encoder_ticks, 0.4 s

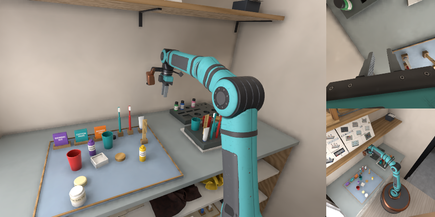R joints 5 14 77 5 89 -87, 805 -44 192, 1 8 -100, -99 14 0, 31. Camera -88 405 557, 81 -41 -42, -43 -90 5
2102,2212,2920,2100,3057,1060,31

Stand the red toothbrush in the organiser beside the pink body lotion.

1992,2167,2953,2071,3067,1124,28
